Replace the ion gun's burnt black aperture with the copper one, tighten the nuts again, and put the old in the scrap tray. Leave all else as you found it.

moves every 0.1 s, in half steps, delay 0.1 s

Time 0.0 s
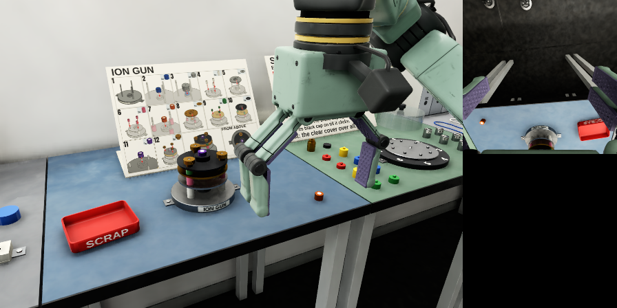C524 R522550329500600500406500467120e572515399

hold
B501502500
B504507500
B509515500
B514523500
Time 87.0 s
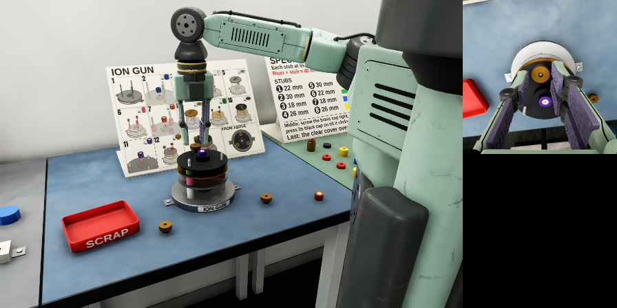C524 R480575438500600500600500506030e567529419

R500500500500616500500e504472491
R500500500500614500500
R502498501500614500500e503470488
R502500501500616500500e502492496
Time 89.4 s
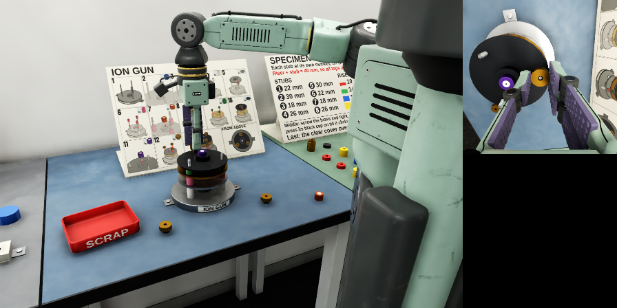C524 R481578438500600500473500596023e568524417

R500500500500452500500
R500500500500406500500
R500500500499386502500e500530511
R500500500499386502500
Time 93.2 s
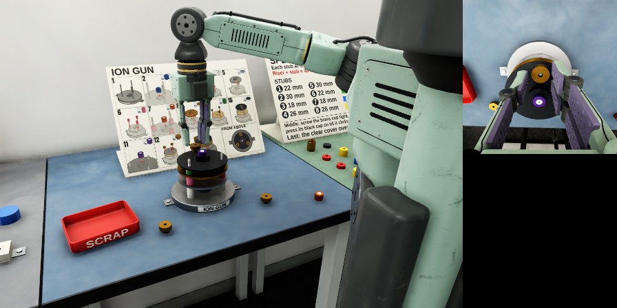C524 R480575438500600500597500526031e567531419

R500498500500614500500
R500500500500612500500e505472489
R500500500500614500500
R501498503500614500500e503470488
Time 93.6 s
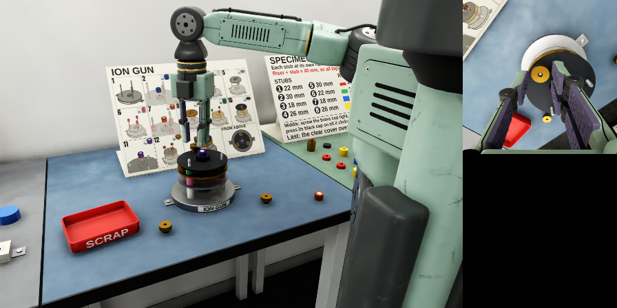C524 R480575438500600500589500455031e567527418

R502500501500612500500e503492497
R502500501500614500500
R500500500500614500500
R500500500500612500500e500502500
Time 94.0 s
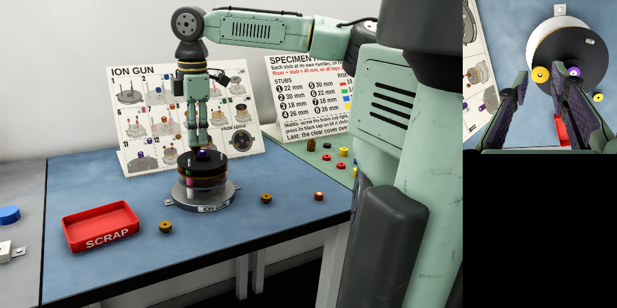C524 R481575438500600500517500401031e568522416

R500500500500616500500
R502502501500614500500e501508503
R502498501500614500500
R501500498500614500500
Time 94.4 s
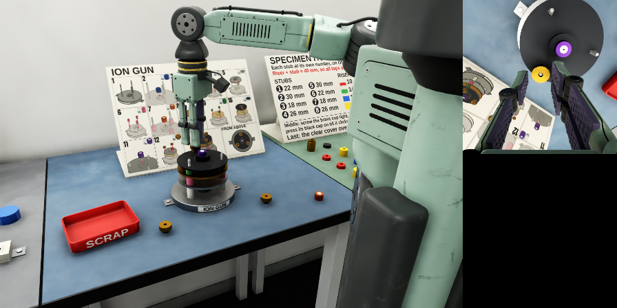C524 R481575438500600500438500421031e568523416

R501500498500614500500e499502502
R501500498500614500500
R500500500500614500500e500510504
R500500500500614500500
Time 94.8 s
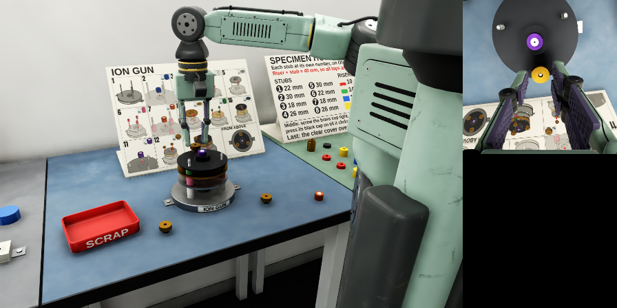C524 R481575438500600500400500494031e568523417

R498502499500612500500e499506502
R500502500500614500500
R498504499500616500500
R500510500500614500500e500500500
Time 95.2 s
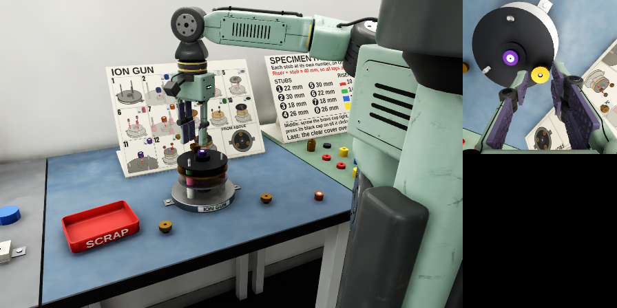C524 R481575438500600500428500570031e568522416

R501514498500606500487e502514505
R500512500499568502500
R500504500500528500500
R500500500
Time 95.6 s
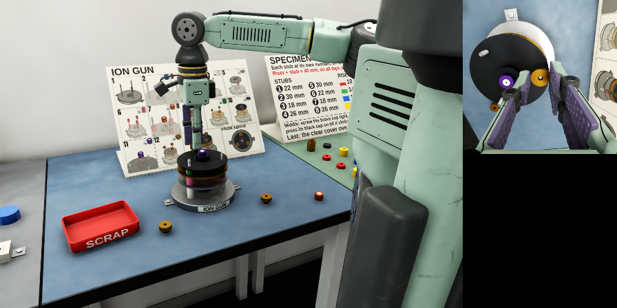C524 R481577438500600500472500596023e568524417

R501500498500500500500
hold
hold
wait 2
R501500498500452500500
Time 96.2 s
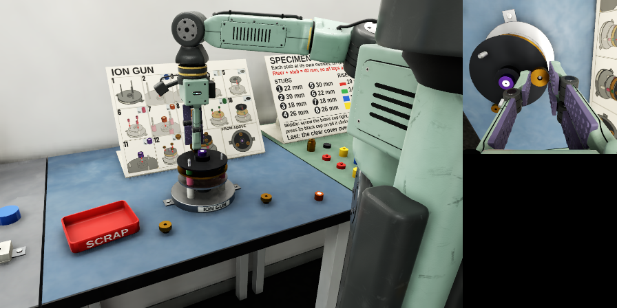C524 R481577438500600500472500596023e568524417

R501500498500406500500e498526510
R501500498500386500500
R501500498500384500500e496526509
R500500500500384500500
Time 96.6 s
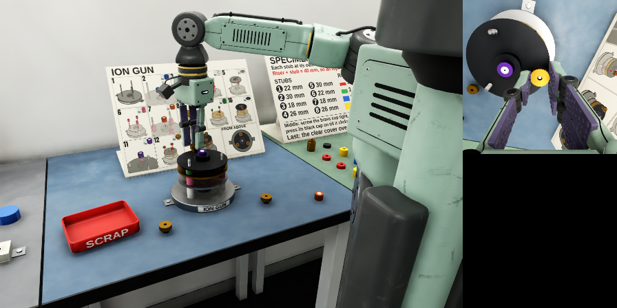C524 R481577438500600500421499561023e568530419

R500500500500384500500
R500500500500384500500e497524507
R500498500500384500500
R500500500500386500500e498494499
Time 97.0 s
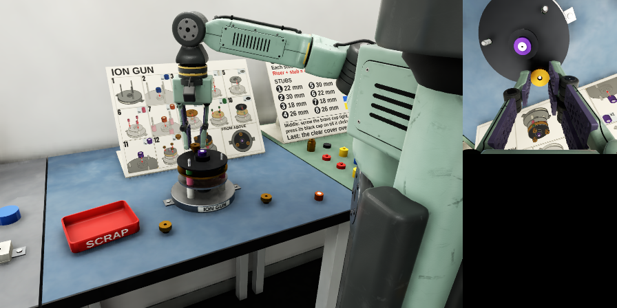C524 R481577438499600500402499481023e568535420

R500498500500386500500e499488497
R500498500500386500500
R500498500500386500500e500502500
R499498502500384500500e502488496
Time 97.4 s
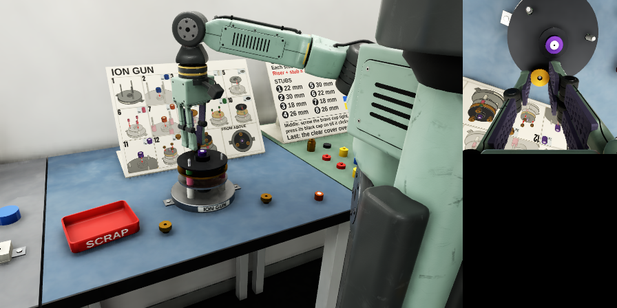C524 R481577438500600500448499415023e567535420

R499498502502388501500
R499498502502384501500e498514504
R499498502500386500500e501494498
R498498499500388500500e499488497
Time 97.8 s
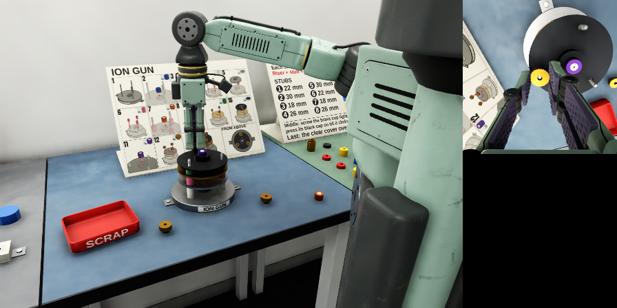C524 R481577438500600500528500404023e567535420

R498498499502384501500
R498498499502384501500e500498500
R498498499500384500500e502486496
R498498499500386500500e498496499
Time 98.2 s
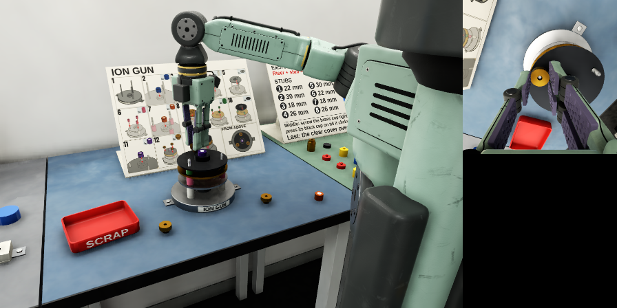C524 R481577438500600500590500456023e567534420

R498498499500384500500e499508502
R498498499500384500500e501494498
R498498499499386502500e503498499
R498498499499384502500e501512503
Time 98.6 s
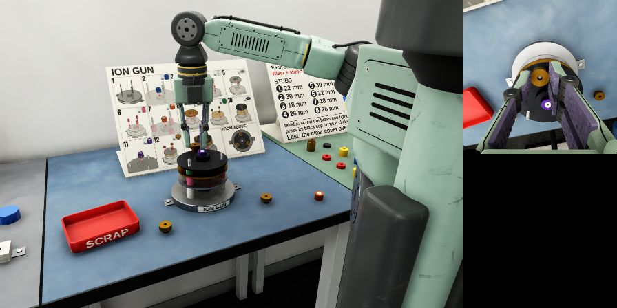C524 R481577438500600500593500537023e567534420

R499498497500394500510
R499498497500434500507
R498500499500474500500
Re503498499
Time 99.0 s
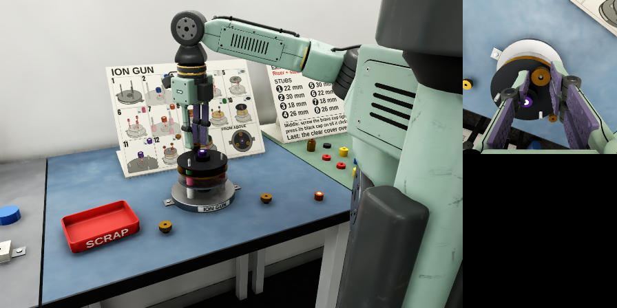C524 R480577438500600500554500584030e566537421

hold
hold
hold
hold
R502492501500546500500e502486496
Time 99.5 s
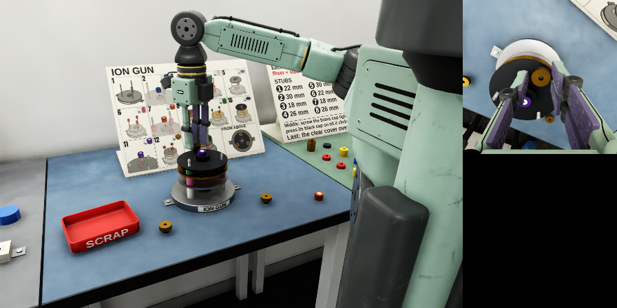C524 R480577438500600500554500584030e567537421

R502486501500592500500e503474493
R502486501500614500500e506472492
R500492500499614502500e503472493
R499496502500614500500e504470491
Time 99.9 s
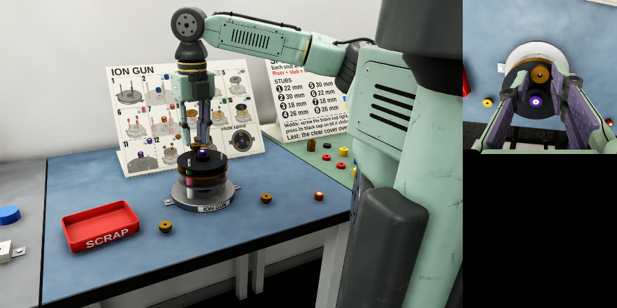C524 R481575438500600500593500536030e567531419

R500500500500616500500
R500500500500614500500e502472490
R500500500500612500500
R499498502500614500500e501468487
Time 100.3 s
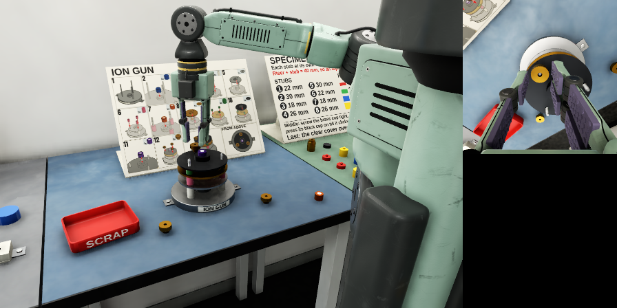C524 R481575438500600500589500455030e568525417

R500500500500614500500e502492496
R502500501500614500500
R502500501500612500500
R502500501500614500500e500500500
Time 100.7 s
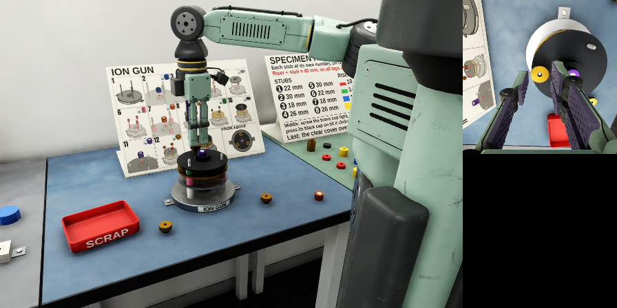C524 R481575438500600500526500403030e568523416

R500500500500614500500
R500502500500614500500e501508503
R500500500500612500500
R501500498500612500500
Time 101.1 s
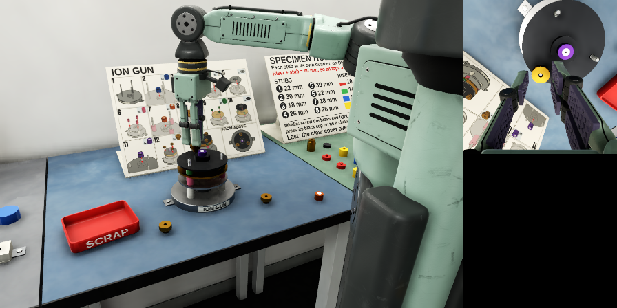C524 R481575438500600500446500416030e568523417

R500500500500612500500e502502501
R500500500500616500500
R500502500500614500500e500510504
R501500498500616500500
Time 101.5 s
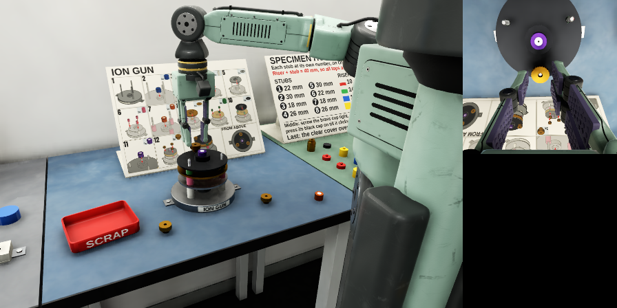C524 R481575438500600500401500483030e568523417

R499500497500614500500
R500502500500616500500e500502500
R500504500500614500500
R500512500500614500500
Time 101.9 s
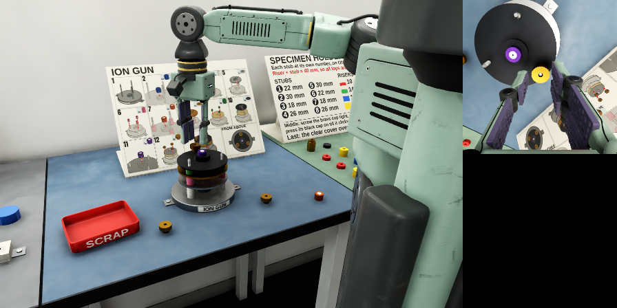C524 R481575438500600500422500562030e568523416

R500514500500606500488e501506503
R500510500500566500500e504516506
R500506500499528502500
hold
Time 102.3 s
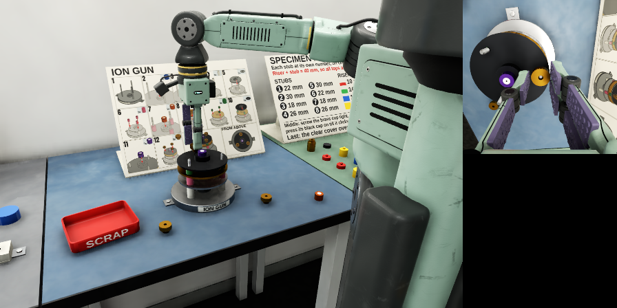C524 R481577438500600500471500596024e568524417

R500500500500500500500
R500500500501498498494
hold
R500500500500492500500
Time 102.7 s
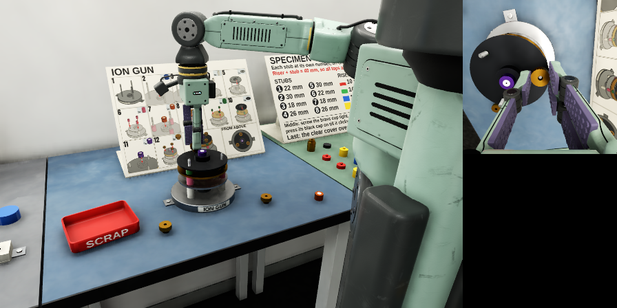C524 R481577438500600500472500596023e568524417

R500500500500454500500
R500500500500412500500
R500500500500388500500e501528509
R500500500500388500500
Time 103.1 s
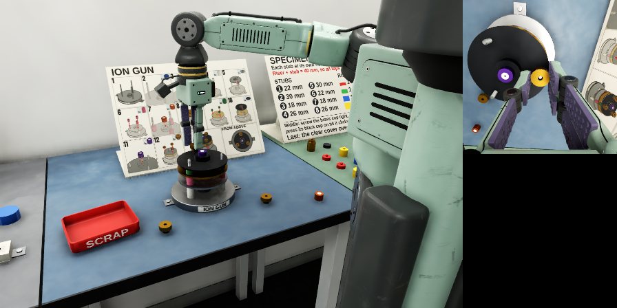C524 R481577438500600500434500575022e568528418

R500500500500386500500e499526508
R500500500500386500500
R500500500500386500500e495520507
R500500500498388499500
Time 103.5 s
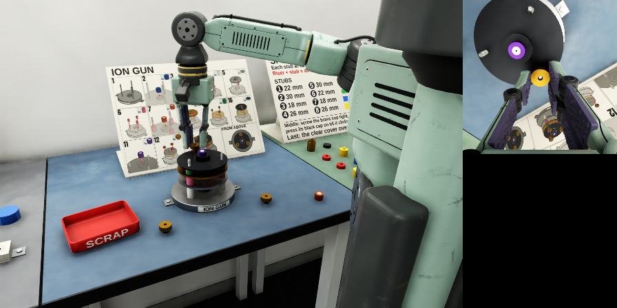C524 R481577438500600501400500503022e568534420

R500500500498386499500e498496499
R500500500500384500500e499488497
R500500500500388500500
R500500500500386500500e497502501
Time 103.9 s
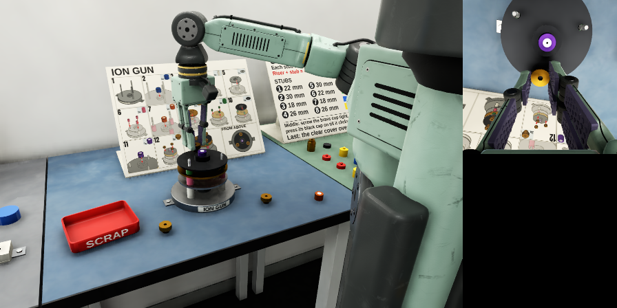C524 R481577438500600500424500435022e568533420

R500500500500386500500e499488497
R500500500500384500500
R498498499500386500500e497508503
R498498499500388500500e499490497
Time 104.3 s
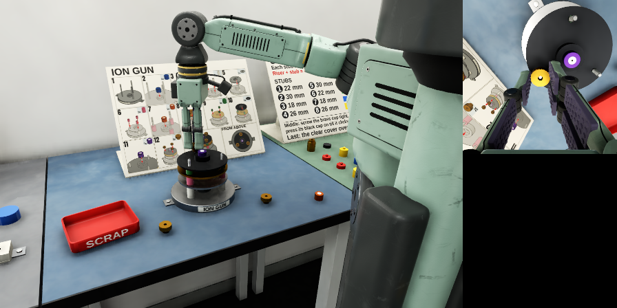C524 R481577438500600500508500400022e567535420

R498498499500388500500e501492498
R500498500500386500500
R500498500500386500500e500502500
R500498500500384500500e502488496
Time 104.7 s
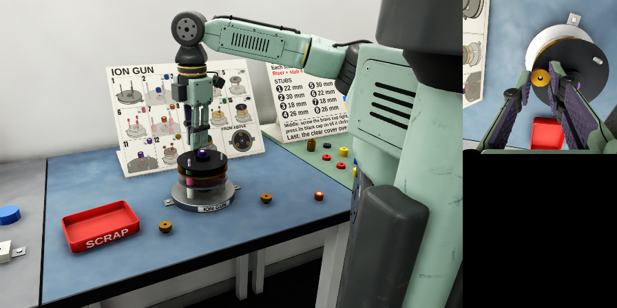C524 R480577438500600500579500439022e567535420

R498498499500386500500
R500498500500386500500e499506502
R501498498500386500500e502488496
R501498498500388500500e501492498
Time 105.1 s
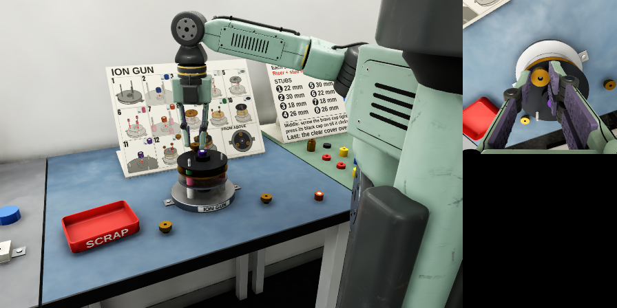C524 R480577438500600500599500517022e567534420

R501498498500384500500
R501498498500392500510e498520506
R500498500500430500508
R500500500500472500500
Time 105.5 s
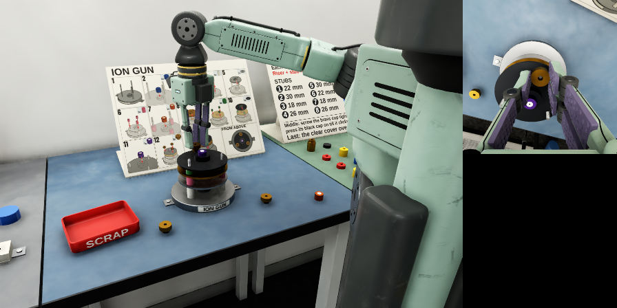C524 R481577438500600500558500582027e567536421

hold
hold
hold
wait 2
R500492500500546500500e502486496
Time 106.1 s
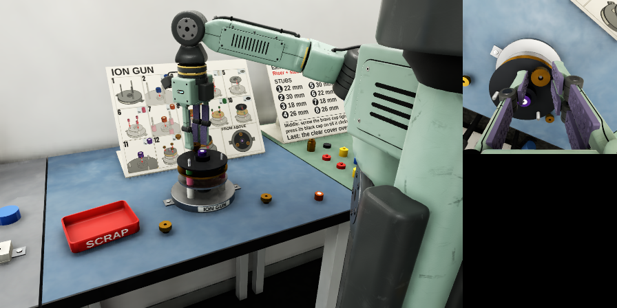C524 R480577438500600500554500584031e567537421

R500486500500592500500e499470493
R499486502500612500500e501468492
R499492502500614500500e501472492
R499496502500614500500e504474491
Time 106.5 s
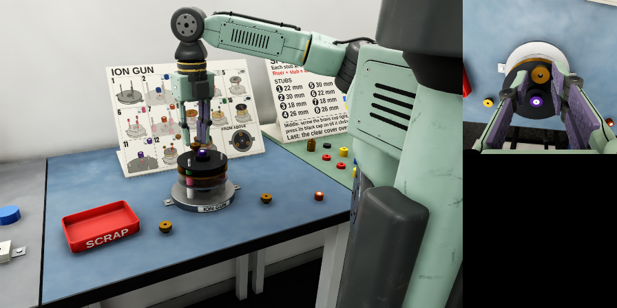C524 R480575438500600500593500536031e567531419

R500500500500614500500
R500498500500614500500e504472491
R500500500500612500500e503466488
R500500500500614500500
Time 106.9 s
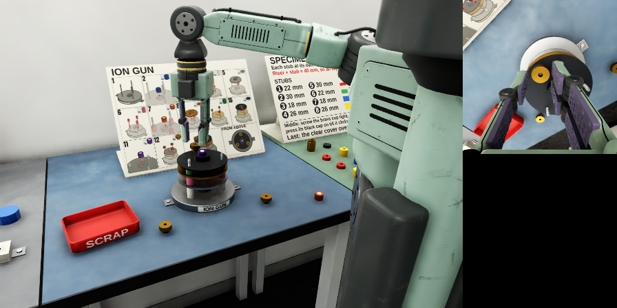C524 R480574438500600500590500455031e567525417

R502500501500616500500
R502500501500616500500e503496497
R500500500500612500500
R500500500500612500500e501508503
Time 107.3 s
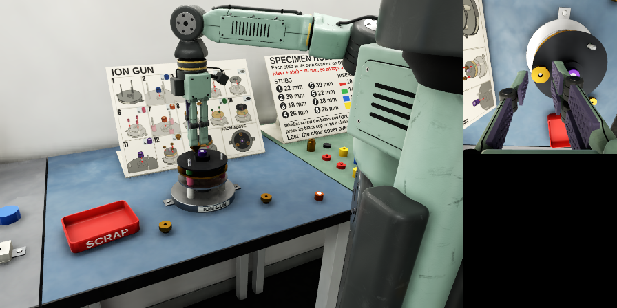C524 R481575438500600500526500404031e568523416

R502498501500614500500
R500500500500616500500e502502501
R500500500500614500500
R501500498500612500500e501496498
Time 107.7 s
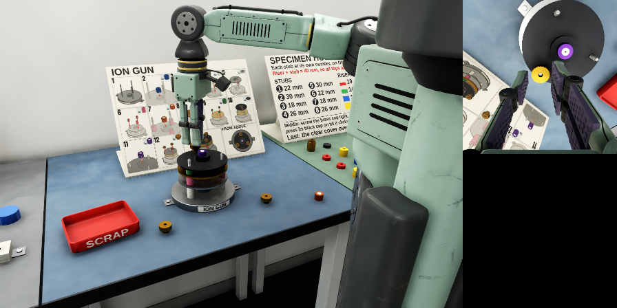C524 R481574438500600500446500416031e568523416

R503500499500614500500e501508503
R500500500500612500500
R500500500500614500500e499504502
R500500500500614500500
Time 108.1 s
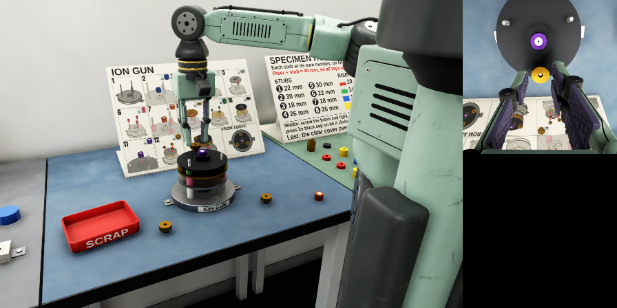C524 R481575438500600500402500482031e568523416

R501502498500616500500e501496498
R500502500500616500500e499504502
R498504499500612500500
R498510499500616500500e499504502
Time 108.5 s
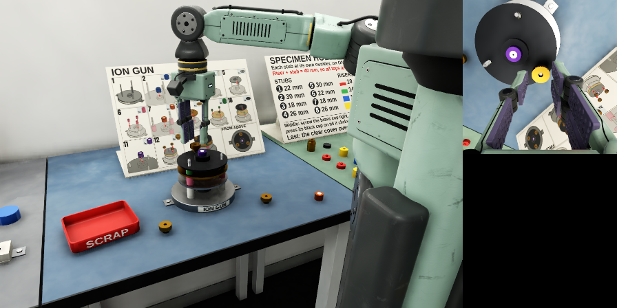C524 R481575438500600500421500561031e568523416

R498514499500608500488e501508503
R500512500500568500500e503510503
R500506500500528500500e502502501
hold
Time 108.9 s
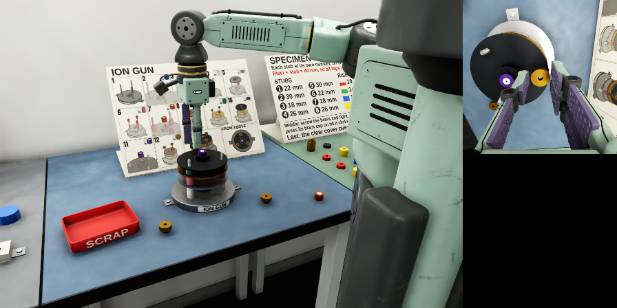C524 R481577438500600500471500596023e568524417

hold
hold
R500500500500498500494
hold
